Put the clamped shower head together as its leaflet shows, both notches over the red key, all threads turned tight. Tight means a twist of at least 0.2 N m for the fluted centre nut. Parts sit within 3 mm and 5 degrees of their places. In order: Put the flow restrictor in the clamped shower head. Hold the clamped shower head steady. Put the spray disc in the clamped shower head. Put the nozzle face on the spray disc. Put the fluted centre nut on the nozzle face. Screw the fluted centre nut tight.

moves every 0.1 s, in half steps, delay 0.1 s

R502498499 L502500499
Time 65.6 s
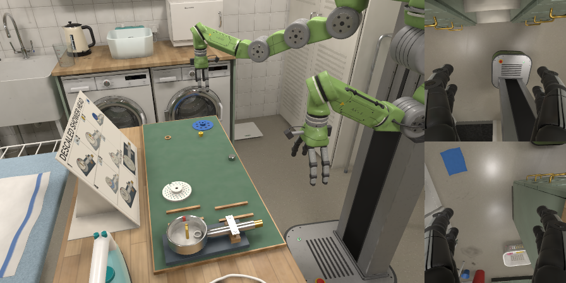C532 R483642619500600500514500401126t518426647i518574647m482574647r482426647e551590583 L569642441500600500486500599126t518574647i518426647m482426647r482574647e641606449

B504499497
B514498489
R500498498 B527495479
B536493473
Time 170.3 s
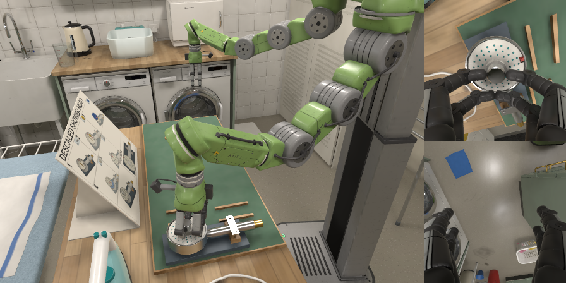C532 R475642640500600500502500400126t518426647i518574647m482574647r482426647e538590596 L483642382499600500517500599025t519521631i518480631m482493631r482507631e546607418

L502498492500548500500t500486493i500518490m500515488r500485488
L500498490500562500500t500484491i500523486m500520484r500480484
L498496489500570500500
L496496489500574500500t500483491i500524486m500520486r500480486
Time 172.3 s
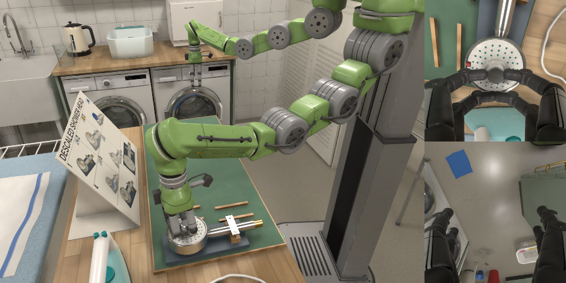C532 R475642640500600500502500400126t518426647i518574647m482574647r482426647e538590596 L474642382501600500532500405019t520517631i518482631m482495629r482505629e541596417

L504498511500572500500
L504498511500572500500
L506498512500572500500
L508498510500574500500t499484490i501525485m500520485
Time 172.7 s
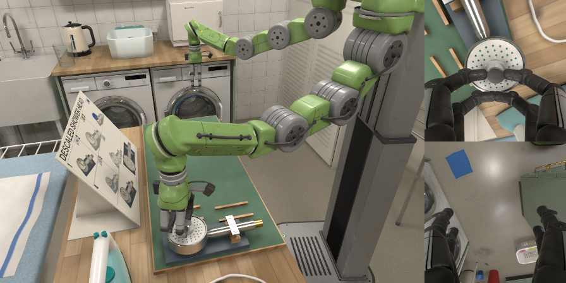C532 R475642640500600500502500400126t518426647i518574647m482574647r482426647e538590596 L474642384501600500477500403019t520517631i518482631m482495629r482505629e541595419

Re498496500 L510498511500574500500i501524485e504488507
L510498511500574500500i501525485
L510498509500574500500i501524485
L513498507500574500500i501524484
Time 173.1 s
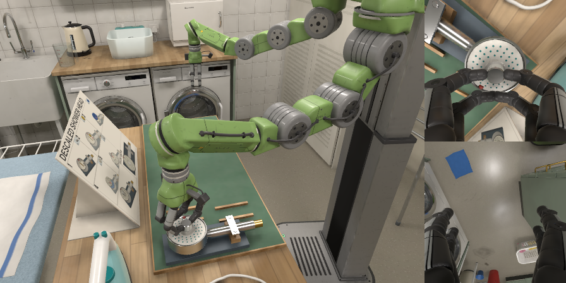C532 R475642640500600500502500400126t518426647i518574647m482574647r482426647e538591596 L475643386500600499428500430019t519518631i518482631m482495629r482505629e543594421

L513498505500574500500i501524484
L513498505500574500500i501524485
L516498504500574500500i501524485
L516498502500572500500i501524485
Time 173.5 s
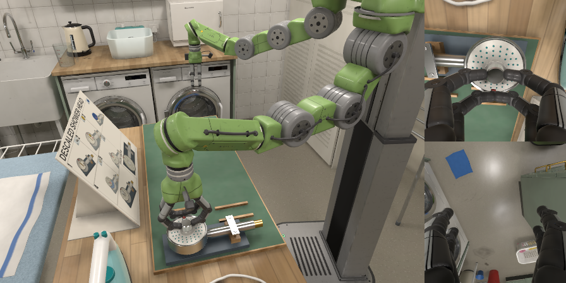C532 R475642640500600500502500400126t518426647i518574647m482574647r482426647e538590596 L477643387500600499402500480019t519517631i518482631m482495629r482505629e545594422

L515498499500572500500i501524485
L515500497500574500500i502524485
L515500497500576500500i502524485
L499498504500474500500t499483489i502524485
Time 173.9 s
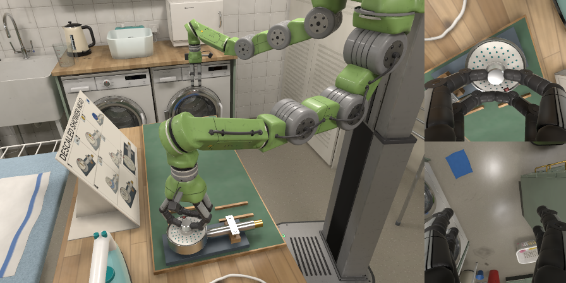C532 R475642639500600500502500400126t518426647i518574647m482574647r482426647e538590596 L480642386499600499406500534019t519518631i518483631m482495629r482505629e548592423

Li502524485
Li502523485
Li502523485
Li502523485
L504498507502504500500i501523485
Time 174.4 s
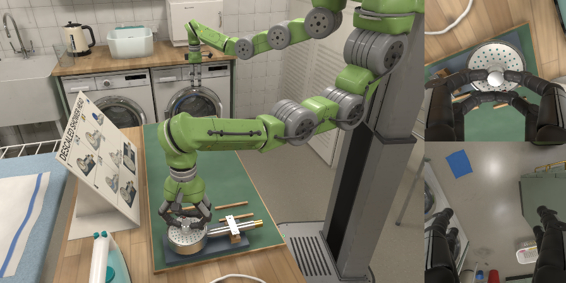C532 R475642639500600500502500400126t518426647i518574647m482574647r482426647e538591596 L479642386500600499401500517019t518518632i518482631m482495629r482505629e547593422

L506498508502514500500i501523485
L508498508500528500500i501524485
L509498506500542500500i501524485
L509498506502550500500
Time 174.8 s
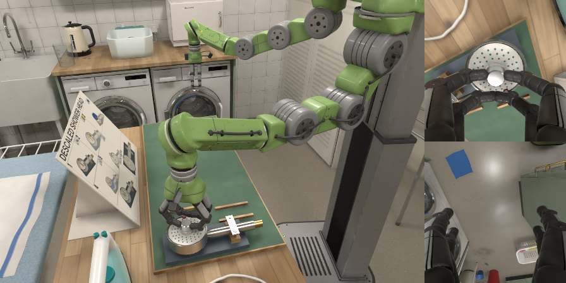C532 R475642639500600500502500400126t518426647i518574647m482574647r482426647e538591596 L479642386500600499404500529019t518518632i518483631m482495629r482505629e548592422

L511498505502554500500
L511498505500550500500
L507498504500540500500
L507498504500526500500
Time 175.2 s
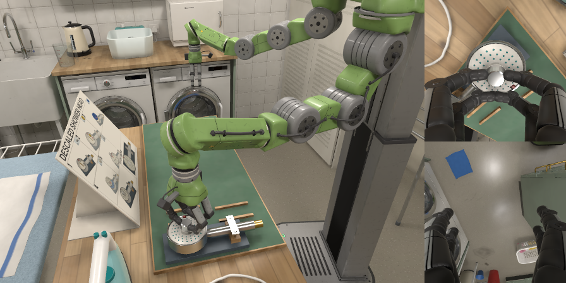C532 R475642639500600500502500400126t518426647i518574647m482574647r482426647e538591596 L480642386499600499422500562019t518518632i518483631m482495629r482505629e549591422

L507498506500512500500
hold
L506498508502502500500
hold
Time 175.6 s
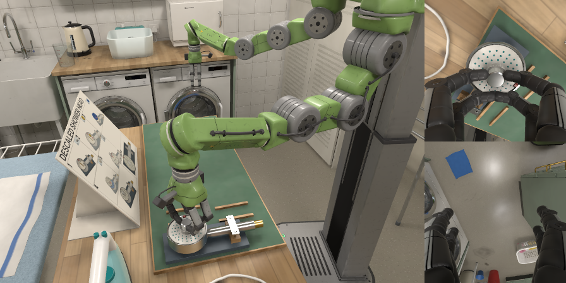C532 R475642639500600500502500400126t518426647i518574647m482574647r482426647e538591596 L480642385500600499429500571018t518518631i518483631m482495629r482505629e549590422

hold
L505496503500500500500
hold
hold
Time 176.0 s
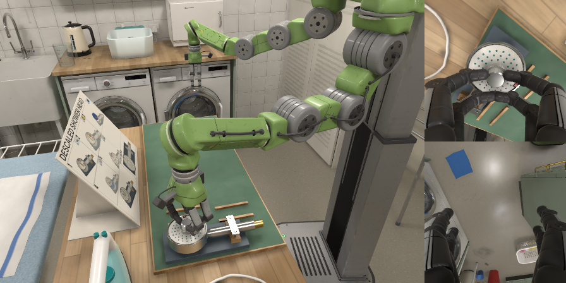C532 R475642639500600500502500400126t518426647i518574647m482574647r482426647e538591596 L480642385500600500430500571018t518518631i518483631m482495629r482505629e549590422

hold
Lt501488493i500516491m500514491r500486491
Lt500497498i500504498m500504498r500496498
Lt500501500i500499500m500499500r500501500
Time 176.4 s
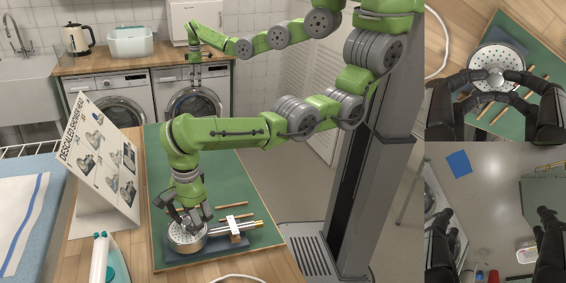C532 R475642639500600500502500400126t518426647i518574647m482574647r482426647e538591596 L480642385500600500430500571018t518518631i518483631m482495629r482505629e549590422

Lt500502500i500498500m500498500r500502500
L503498503t500502500i500498500m500497500r500503500
Lt500502500i500498500
Lt500506500i500493500m500491500r500509500
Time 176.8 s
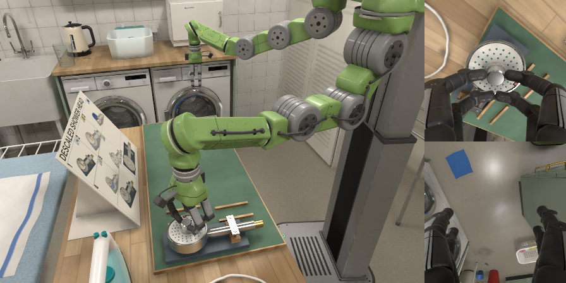C532 R475642640500600500502500400126t518426647i518574647m482574647r482426647e538591596 L481642386500600500430500571023t518520632i518481631m482492630r482508630e549590422

Lt500507500i500491499m500486500r500514500
Lt500502499i500495499r500512500
Lt500498499i500499500r500507501
Li500503500m500497501r500503501
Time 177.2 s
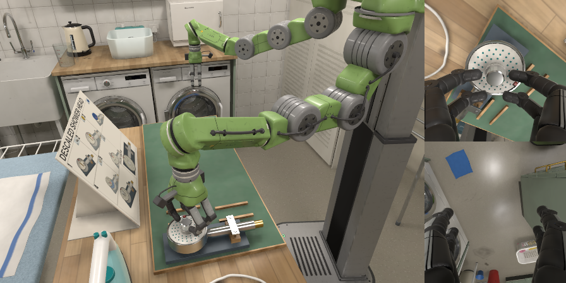C532 R475642640500600500502500400126t518426647i518574647m482574647r482426647e538590596 L481642386500600500430500571035t518525631i518474630m482479630r482520630e549590422

hold
L504498501500492502500i500503500
L503500507500472502500
L500502510500446500500
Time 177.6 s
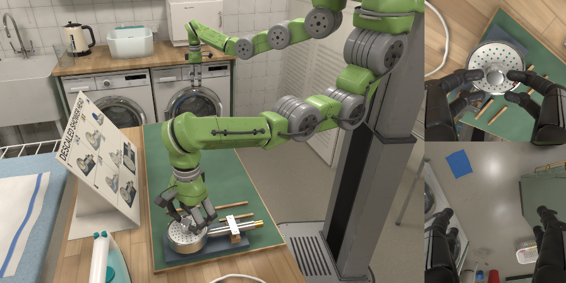C532 R475642640500600500502500400126t518426647i518574647m482574647r482426647e538590596 L481642386499600500426500567030t518523631i518477630m482477631r482522630e549590422

L493502511500416500500
L492500508500402500500t500496500i500504500m500504500r500496500
L493498504502416500500t500495500i500505500m500505500r500495500
L497500503502440500500i500505500m500505500r500495500
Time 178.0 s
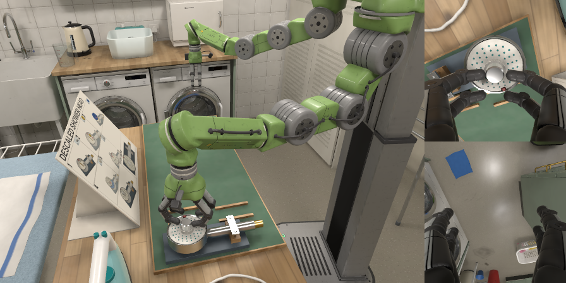C532 R475642640500600500502500400126t518426647i518574647m482574647r482426647e538590596 L479642388499600499401500512026t518521631i518479631m482479631r482520631e548593423

L501500502500470500500t500499500i500499500m500505500r500495500
L503498503t500502500i500499500m500505500r500495500
Lm500505500r500495500
Lm500505500r500495500
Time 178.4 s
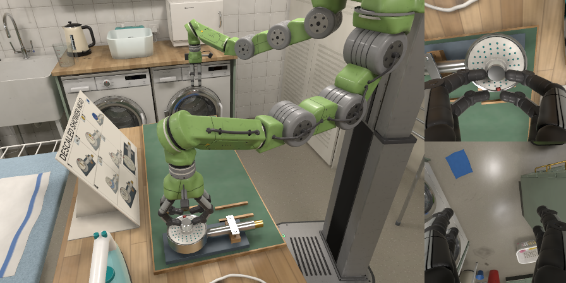C532 R475642640500600500502500400126t518426647i518574647m482574647r482426647e538590596 L478642389500600499400500492025t518521631i518480631m482485631r482514631e547594423

L504500499m500505500r500495500
Lm500505500r500495500
Lm500505500r500495500
Lm500505500r500495500
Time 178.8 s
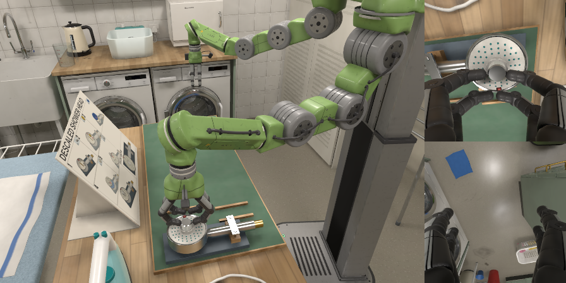C532 R475642640500600500502500400126t518426647i518574647m482574647r482426647e538590596 L478643389500600499400500492026t518522631i518480631m482491631r482509631e547594423

Lt500493497i500507497m500506496r500494496
Lt500487494i500516492m500513490r500487490
Lt500482490i500522486m500520483r500481484
Li500520488m500519485
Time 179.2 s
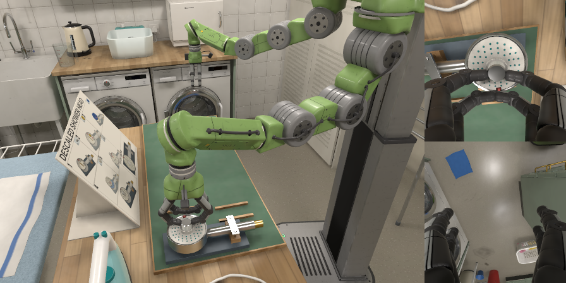C532 R475642640500600500502500400126t518426647i518574647m482574647r482426647e538590596 L478643389500600500400500492020t518519630i518483629m482494629r482505629e547594423

L506498499500514500500t501483491i500522487m500520486r500480487
L511498498500536500500
L513498497500548500500
L514498495500550500500t500483490r500481486
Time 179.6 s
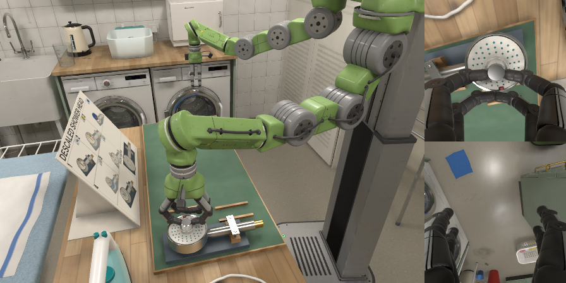C532 R475642640500600500502500400126t518426647i518574647m482574647r482426647e538590596 L479643389500600499400500510020t519518631i518483630m482494629r482505629e547594424

L509498496500536500500
hold
hold
L502500499500500500500
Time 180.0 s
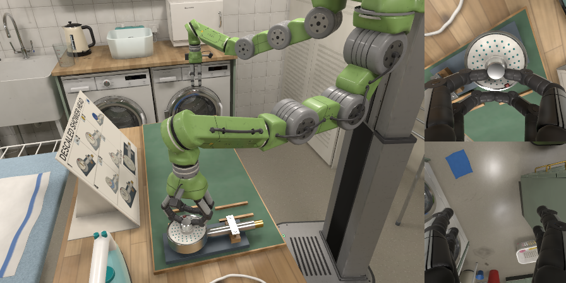C532 R475642640500600500502500400126t518426647i518574647m482574647r482426647e538590596 L480643390500600500404500529019t520518631i518483630m482494629r482505629e549593424

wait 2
L503500497
hold
L502498499500500500500
hold
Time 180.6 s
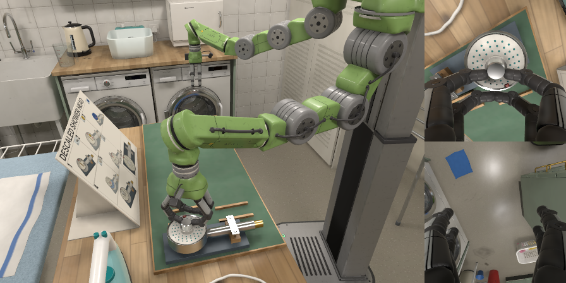C532 R475642640500600500502500400126t518426647i518574647m482574647r482426647e538590596 L480643390500600499404500528019t520518631i518483630m482494629r482505629e549594424

Lm500519486r500482486
Lt499483489m500519485
Lt499489494i500515493m500511492r500490492
Lt500498499i500503499m500500499r500500499
Lt500501500i500499500m500496500r500503500
L502500499t500502500m500495501r500504501
Lt500502499i500498499m500496500r500504500
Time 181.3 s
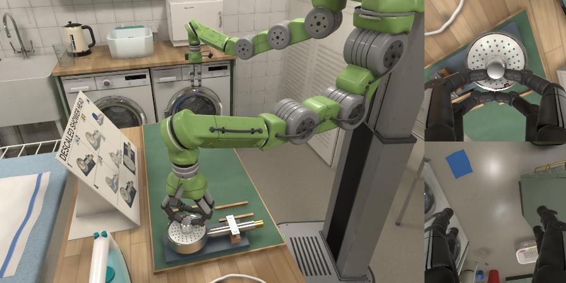C532 R475642640500600500502500400126t518426647i518574647m482574647r482426647e538590596 L480642390500600499404500528020t519519632i518482631m482493629r482506629e548593424

Lt500503500i500497500m500497500r500504500
Lt500506499i500492500m500490500r500510500
Lt500508501i500489500m500485501r500516501
Lt500504500i500493500
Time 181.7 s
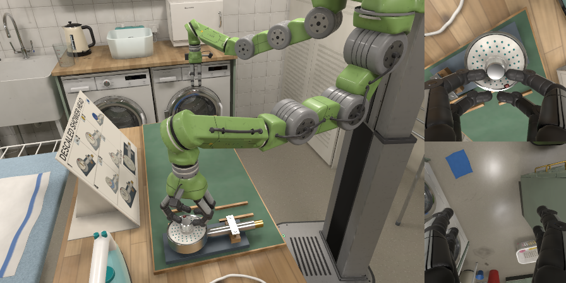C532 R475642640500600500502500400126t518426647i518574647m482574647r482426647e538590596 L480643389500600499404500529028t519523631i518478630m482487630r482512629e548593424

Lt499500499i500498500
Li500503500
hold
Lt500499500
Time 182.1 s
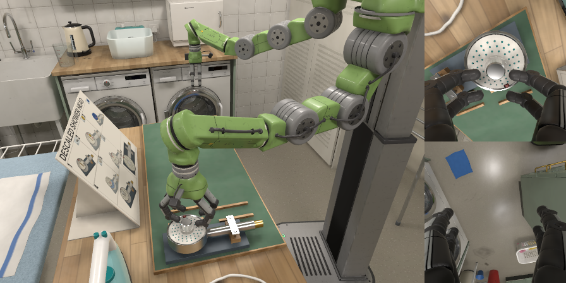C532 R475642640500600500502500400126t518426647i518574647m482574647r482426647e538590596 L480643389500600499404500529038t518526630i518472630m482474631r482525630e548593424

Lm500501500r500499500
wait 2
L505486497500502500500
L506474493t500503500i500497500m500497500r500504500
L518468484501502502500t500505500i500496500m500495500r500505500
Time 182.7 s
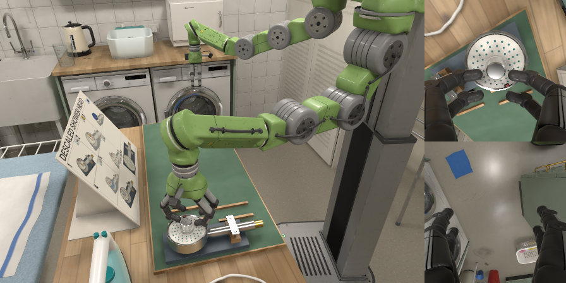C532 R475642640500600500502500400126t518426647i518574647m482574647r482426647e538590596 L480642389500600499404500529034t518525630i518474630m482475631r482525630e548593424

L534466469
L556468454
L571472443
L569476442500500498500
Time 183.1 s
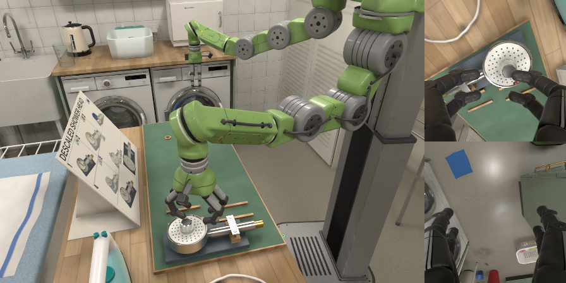C532 R475642640500600500502500400126t518426647i518574647m482574647r482426647e538590596 L487635383499600500405499530043t518530630i518471630m482470631r482529630e553590421

L558480452
L541486466
L525492481
L512496493
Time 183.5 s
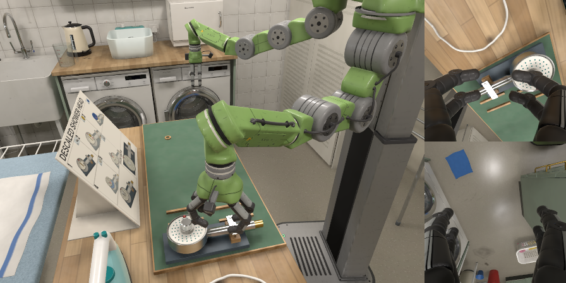C532 R476642640500600500502500400126t518426647i518574647m482574647r482426647e538590596 L499630373499600500405499530043t518530630i518471630m482470631r482530630e559588418

L505498497
hold
hold
hold
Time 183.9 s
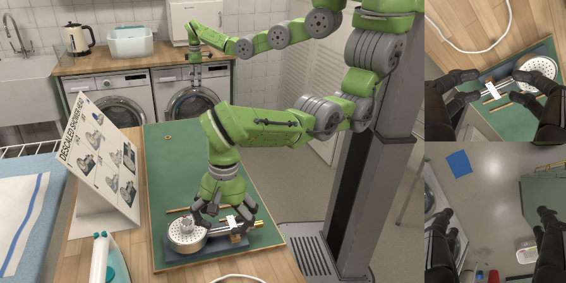C532 R475642640500600500502500400126t518426647i518574647m482574647r482426647e538590596 L501630372500600500405500530043t518530630i518471630m482470631r482530630e560587417

hold
hold
hold
hold
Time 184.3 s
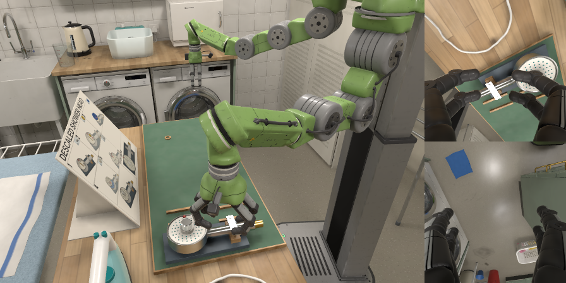C532 R475642640500600500502500400126t518426647i518574647m482574647r482426647e538590596 L501630372500600500405500530043t518530630i518471630m482470631r482530630e560587417

hold
hold
hold
hold
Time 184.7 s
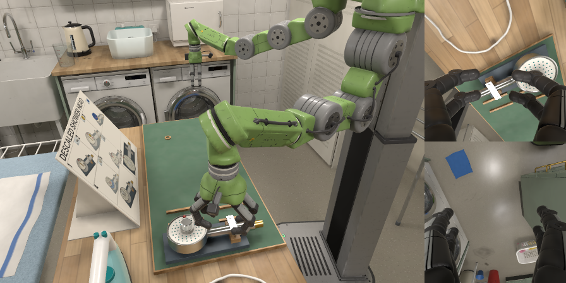C532 R475642640500600500502500400126t518426647i518574647m482574647r482426647e538590596 L501630372500600500405500530043t518530630i518471630m482470631r482530630e560587417

done
